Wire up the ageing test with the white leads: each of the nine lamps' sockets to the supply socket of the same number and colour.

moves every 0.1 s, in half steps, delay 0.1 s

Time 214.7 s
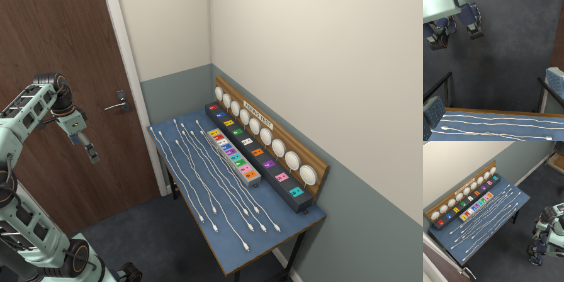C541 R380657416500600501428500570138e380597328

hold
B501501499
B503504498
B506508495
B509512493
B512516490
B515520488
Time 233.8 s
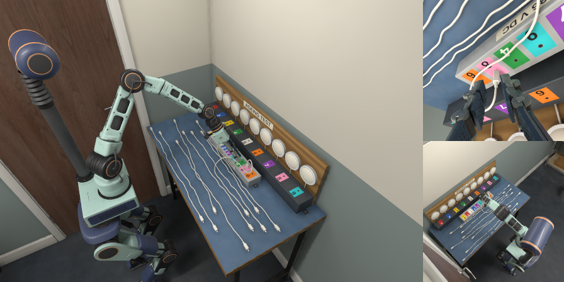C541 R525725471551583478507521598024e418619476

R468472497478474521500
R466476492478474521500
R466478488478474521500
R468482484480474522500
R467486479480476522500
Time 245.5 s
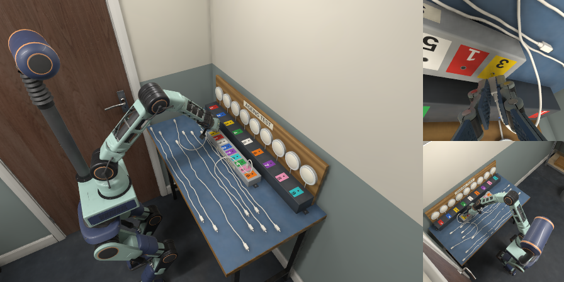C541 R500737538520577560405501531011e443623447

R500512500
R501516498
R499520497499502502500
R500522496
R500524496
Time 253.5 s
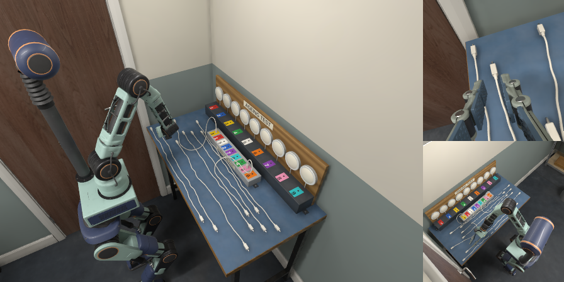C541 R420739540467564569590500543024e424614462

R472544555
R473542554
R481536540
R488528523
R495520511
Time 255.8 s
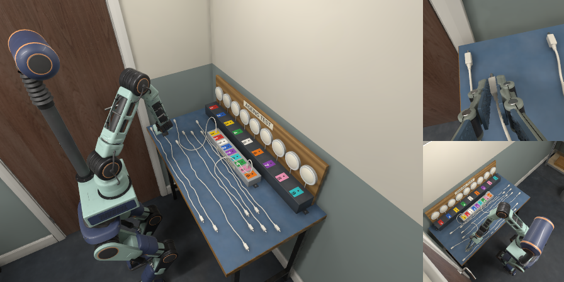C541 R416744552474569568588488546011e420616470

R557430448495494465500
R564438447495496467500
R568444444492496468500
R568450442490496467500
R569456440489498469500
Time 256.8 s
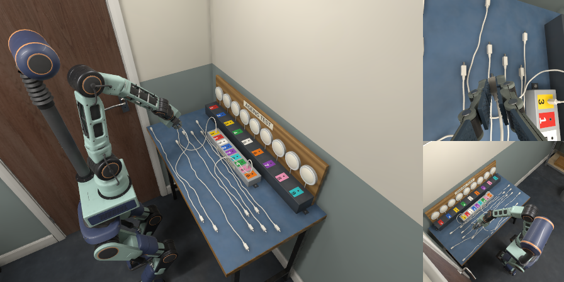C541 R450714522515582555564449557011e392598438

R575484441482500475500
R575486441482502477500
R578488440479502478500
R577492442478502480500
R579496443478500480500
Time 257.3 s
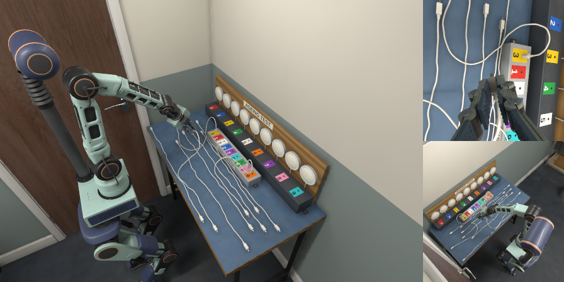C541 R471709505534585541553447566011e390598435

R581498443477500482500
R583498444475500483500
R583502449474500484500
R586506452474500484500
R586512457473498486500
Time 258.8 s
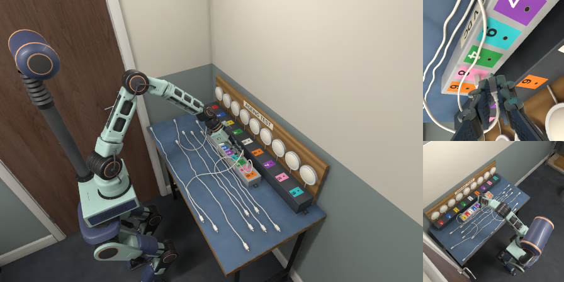C541 R530729479560578481533497594011e422620474

hold
hold
hold
R500502500
R500506500
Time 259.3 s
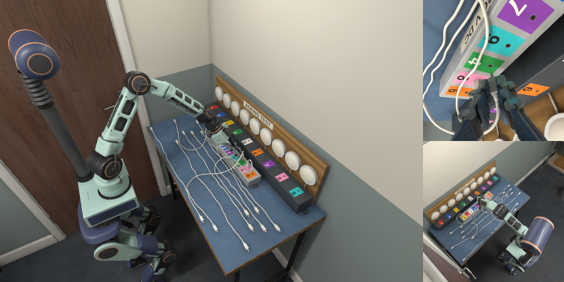C541 R530732479560577480531500595011e422622477

R500510500
R498512499
R498512499
R500510500
R500510500
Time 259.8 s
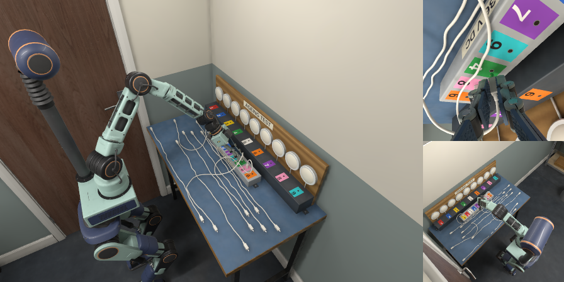C541 R529734479560577480531500595011e423623478

R500512500
R500512500
R499512502
R497514501
R498516499
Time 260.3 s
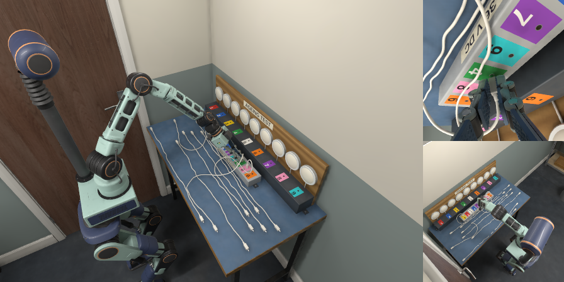C541 R530737479561577480531500595011e423625480

R498518499
R497522501
R496524500
R496524500
R496528500
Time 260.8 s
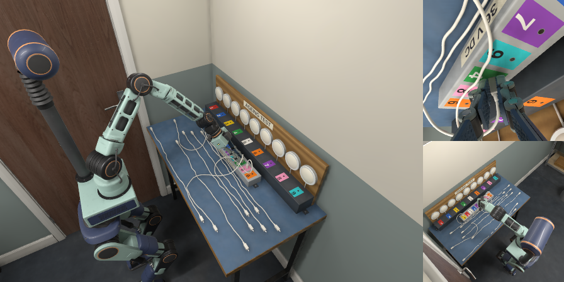C541 R530738479561576480531499595011e423626482

R496532500
R502504501499500502500
R500504500
hold
hold
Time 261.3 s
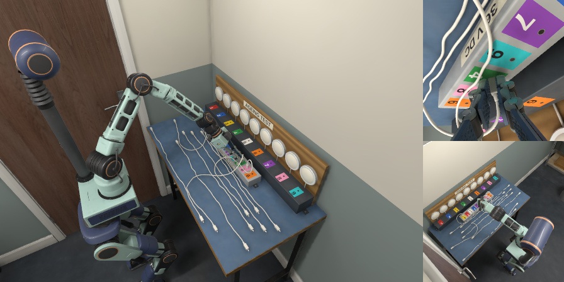C541 R530738479562576480531500595011e422626482

R500504500501500503500
hold
hold
R498500499499500502500
R498498499
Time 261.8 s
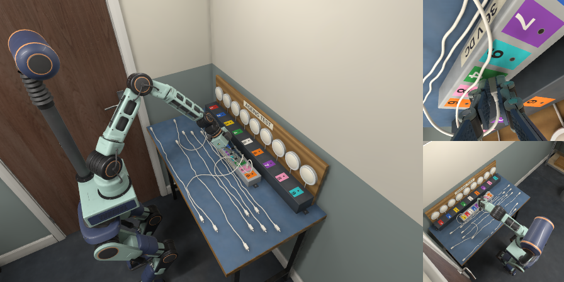C541 R530738479561577480531500595011e423626482

R498496499
hold
hold
R500500500500500500500
hold
hold
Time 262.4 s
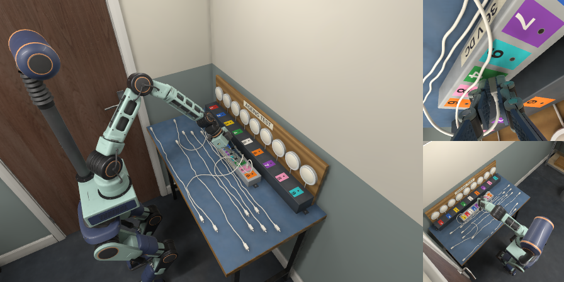C541 R530738479561577480531500595011e423626481

hold
R500500500500500500513
hold
hold
hold
R496496500
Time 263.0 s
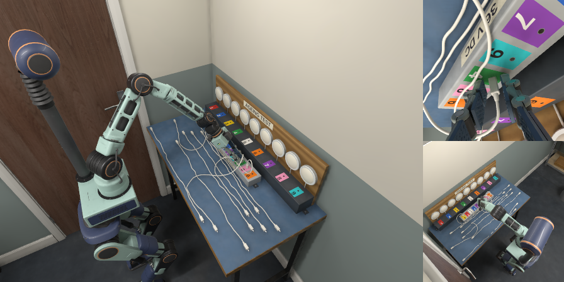C541 R530738479561577480531500595024e423626481

R486482503
R475468507501502503500
R464452513507506509500
R454444515513508516500
R448442515518510523500
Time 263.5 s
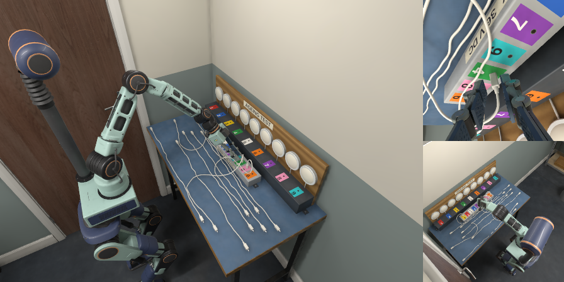C541 R525732481558579481533499594024e420620476

R444448519521512527500
R442456523522514529500
R437464525522514529500
R434474528524514530500
R431482529524514530500
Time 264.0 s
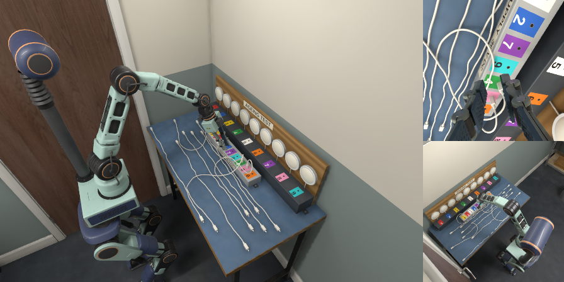C541 R510719486537593492545490589024e417609458

R432488527522512529500
R432494527522512529500
R432498527524514530500
R430504526524514530500
R432508527523514527500
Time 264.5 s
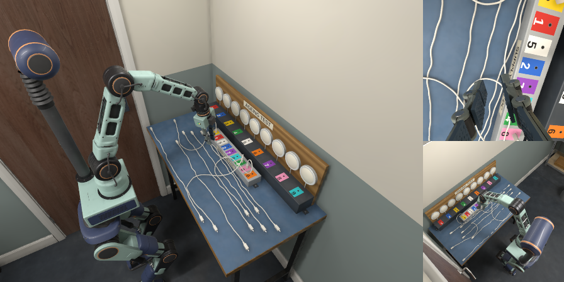C541 R491716494512599510559485580024e415606450

R432512527523514527500
R432516527524512530500
R434518526522512529500
R436524527522514529500
R436528527523514527500
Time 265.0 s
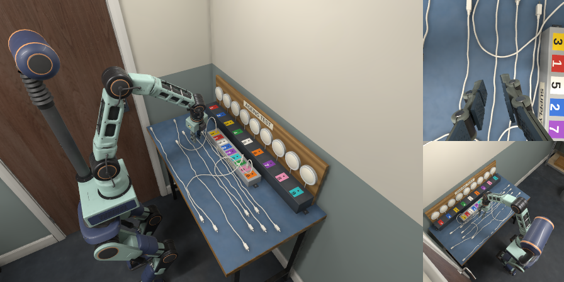C541 R473719501490594531572486568024e415605446

R440532529523512527500
R443536532522512529500
R447542536522514529500
R454544537523514527500
R461544535523514527500
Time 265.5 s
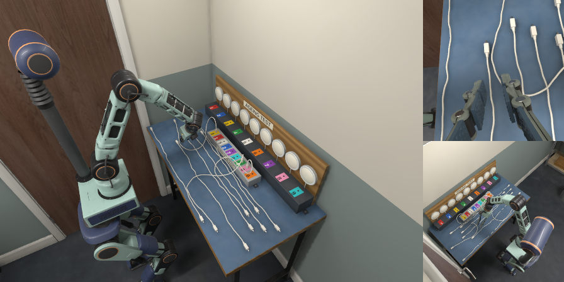C541 R457729510472581552583493556024e424609445

R471540531522512525500
R483528523516508518500
R489518515510506511500
hold
R499502502
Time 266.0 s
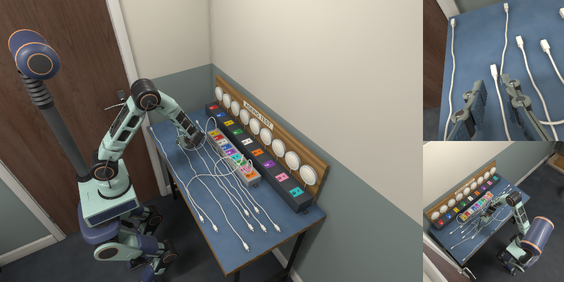C541 R450738517464565567588500548024e438618445

hold
hold
R487518520500502500494
R476536542500504500500
R469546552
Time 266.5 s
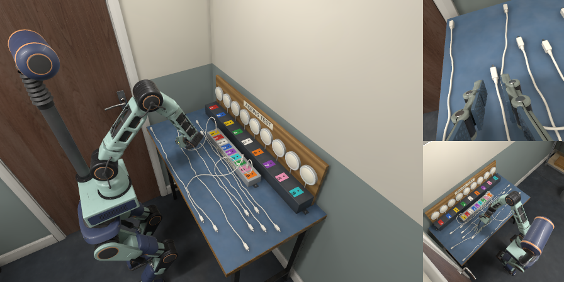C541 R448741521464564568589500546021e439619446

R472542549500502500500
R482536536
R488530523500502500500
R495522511
R498514506
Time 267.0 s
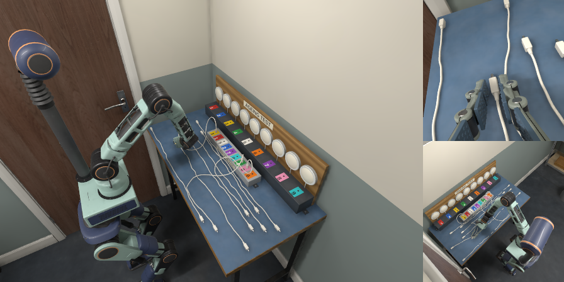C541 R442751531465564569589501545018e445627453

R497510503
R497508503498500499482
hold
hold
hold
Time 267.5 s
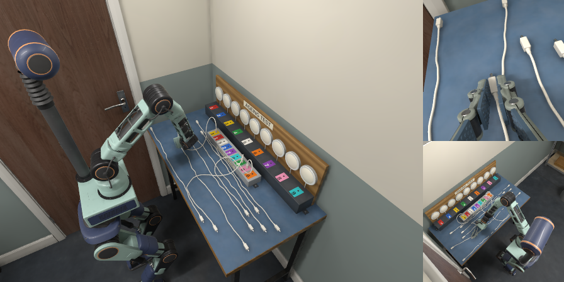C541 R443752531466564569590500544012e446627453

hold
hold
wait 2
R496484498493496495500
R502456496486492487500
R517428490480488481500
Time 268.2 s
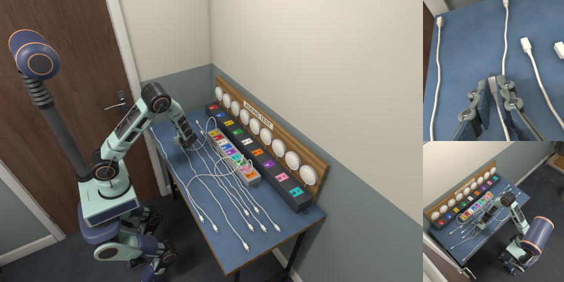C541 R443749531467567567589499546011e444626453

R534414482480486476500
R544414473480486476500
R551418468478488475500
R557426464478488475500
R562432461478486475500
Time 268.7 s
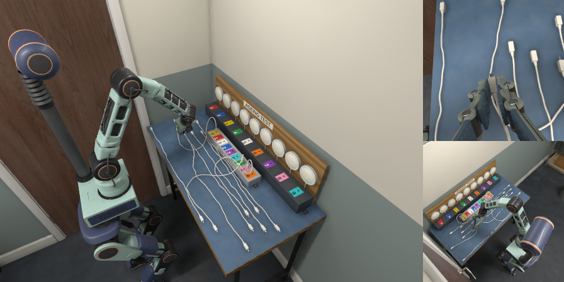C541 R453727525477584549582489557011e421609452

R566442459478486475500
R568450458478488475500
R569456456478488475500
R572464455478488475500
R573472453478488475500
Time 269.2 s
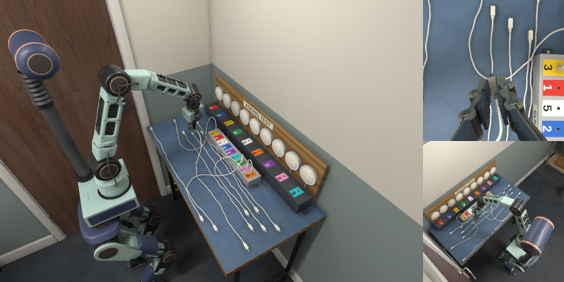C541 R471712513493596529571485569011e412605450

R574478454479488473500
R574484454479486473500
R575490456479488473500
R577496457479488473500
R576502459478488475500
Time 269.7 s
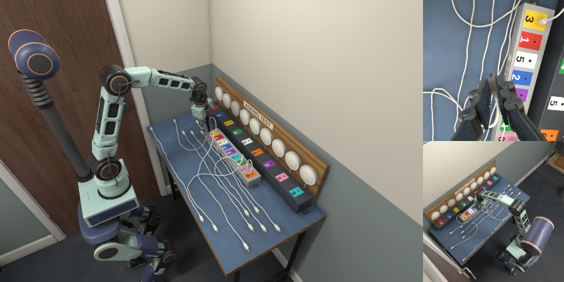C541 R492707500514599509559484579011e412605452

R579508462478488475500
R580516465477488473500
R581526474479486473500
R579536479479486473500
R572552485479488473500
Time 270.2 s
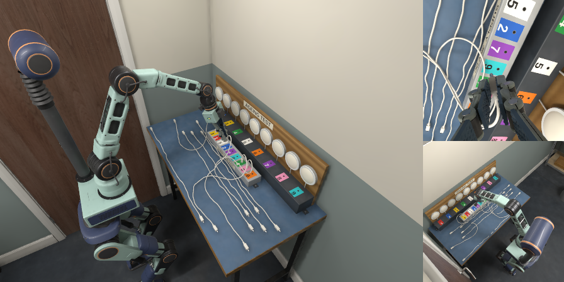C541 R513711491536593492545490589011e417609458

R557568494479488473500
R537578501479488473500
R516576503481488474500
R503558503486490481500
R498536504492494488500
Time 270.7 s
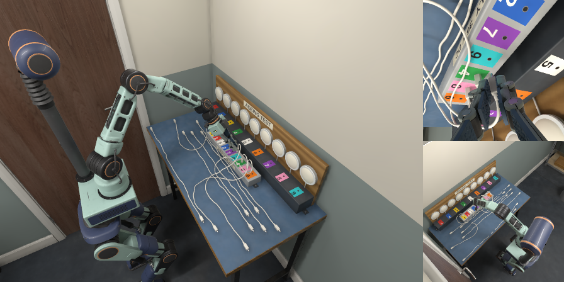C541 R524729490557580481534499594011e420619475

R498520499
R498508499
hold
hold
R498502499
R498508499
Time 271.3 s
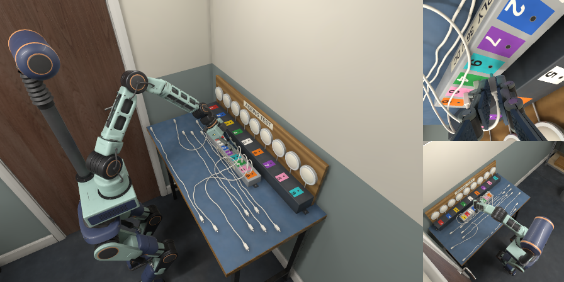C541 R524732490560577480532500595011e418623481

R500512500
R500512500
R499512502
R499512502
R500512500
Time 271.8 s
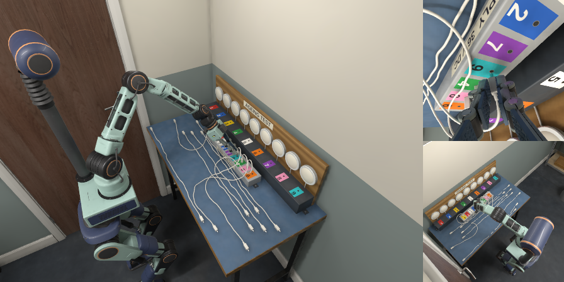C541 R524735490560577480532500595011e418624483

R500510500
R500514500
R498518499
R498522499499500502500
R498522499
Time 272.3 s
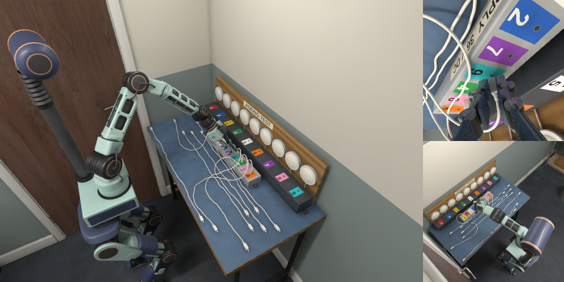C541 R524736490561577480532499595011e418626484

R498526499
R498530499
R498534499
R496530498
R496534500
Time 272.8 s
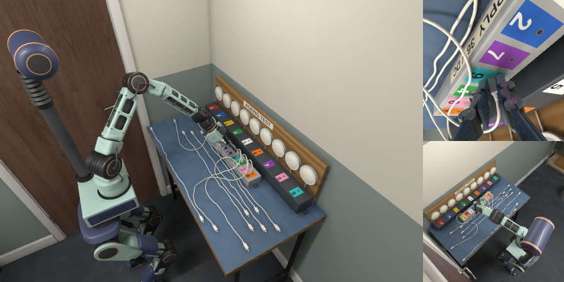C541 R524738490562576479532499595011e418627487

R504504502499500502500
R502504501500500504500
hold
hold
hold
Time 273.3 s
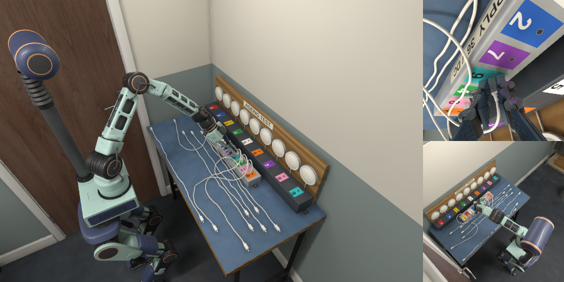C541 R524738490561576479533499595011e418627486

hold
R500500500500498504500
R498498499
R498498499499500502500
hold
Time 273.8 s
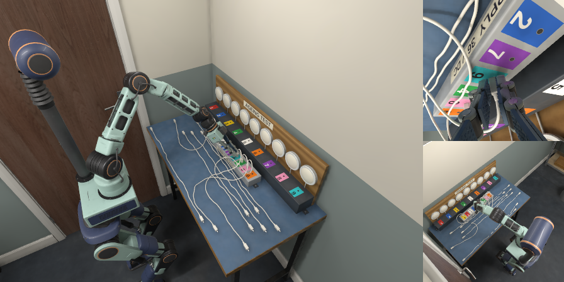C541 R524737490560577480532500595011e419626484

hold
R498498499500500500513
hold
hold
hold
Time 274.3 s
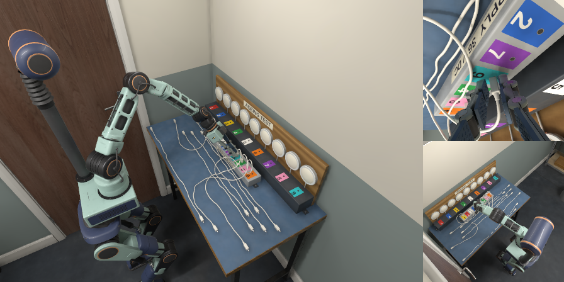C541 R524737490560577480532500595023e419626485

R499500502
R492490503
R484478506499498502500
R475464507493492506500
R469456506487486510500
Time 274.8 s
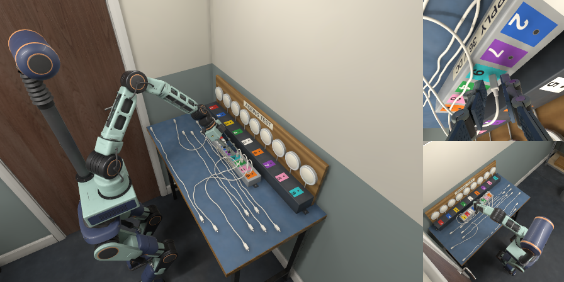C541 R522735491560577480531500595024e417624484

R469452502483480514500
R472450494479476517500
R483452479479474519500
R493460466479474519500
R505470454479474519500
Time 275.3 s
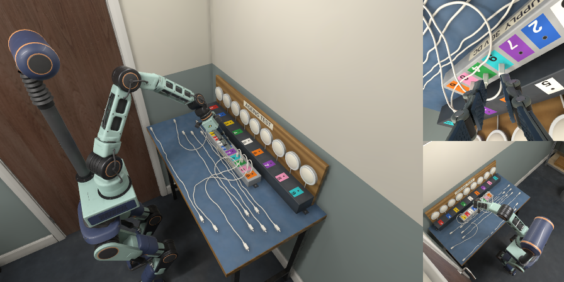C541 R515721489553582478509521597024e415615472

R513480449479474517500
R521486446479474517500
R523490447479474519500
R523494447479474519500
R523498447478472517500
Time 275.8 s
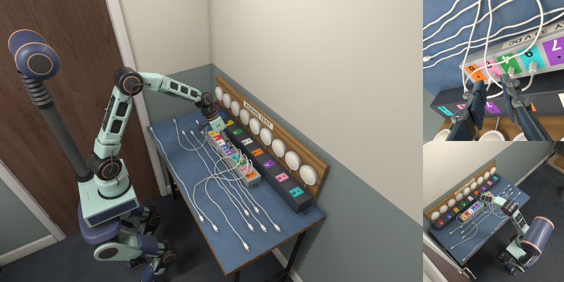C541 R519717475544586473481538590024e420612462

R526498446478472517500
R527500448479474517500
R527502448479474519500
R527502448477474518500
R525504448478474517500
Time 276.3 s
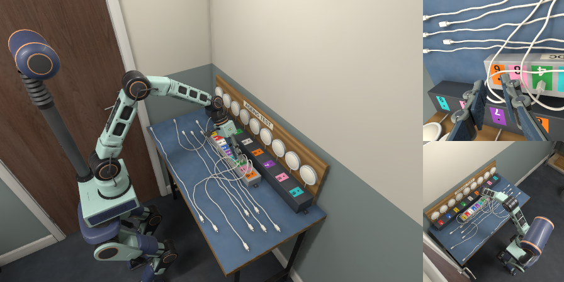C541 R525717460537586466452549572024e427614457

R525504448478474517500
R527506448479474517500
R526508450479474517500
R526508450479474517500
R527506448478472517500
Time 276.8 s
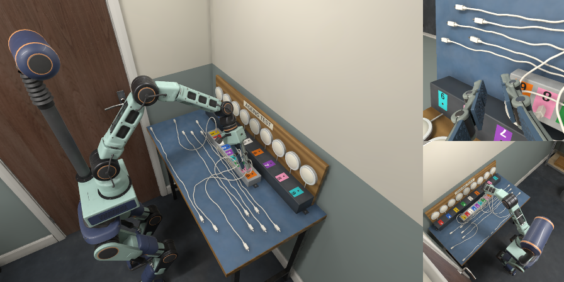C541 R532718446532584457428551547024e435618454

R527510448478472517500
R526512450479474517500
R524514449479474517500
R523514451478474517500
R523516451478474517500
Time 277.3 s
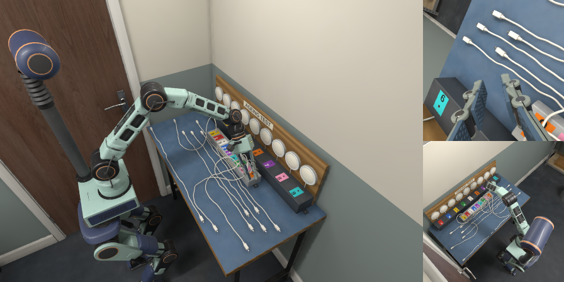C541 R539721432530580448412544517024e442623451

R525518452478474517500
R526520450480474515500
R525520452479472517500
R523522451478472517500
R522526453478474517500
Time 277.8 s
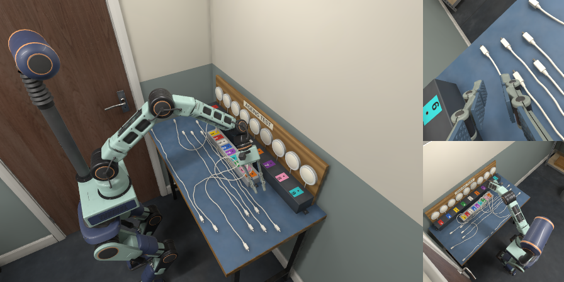C541 R545726419531574440405528486024e449630449

R522528455478474517500
R523530456479474517500
R521530461479474517500
R516526468480474515500
R511520481484480511500
